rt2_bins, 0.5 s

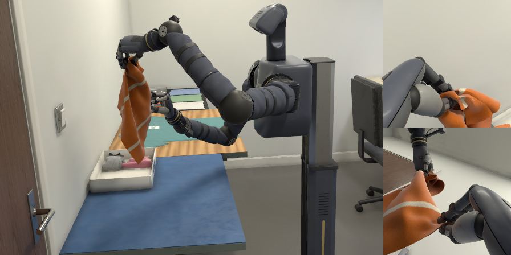R 542 39 395, 84 52 18, -30 18 94, 0, tips 14 38 125, 23 48 125, 4 48 126, -13 47 121, -28 49 109. L 575 195 571, 33 -56 -76, -87 12 -47, 0, tips 13 -36 125, 19 -52 126, 4 -50 126, -12 -47 122, -28 -49 109. Base. Camera 372 1731 748, 0 -97 -26, -100 1 -6

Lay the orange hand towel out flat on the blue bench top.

0 131 130 136 102 190 155 254 128 128 128 128 128 128 128 128 128 128 128 128 128 128 128 135 170 64 112 145 123 255 128 128 128 128 128 128 128 128 128 128 128 128 128 128 128 128 128 128
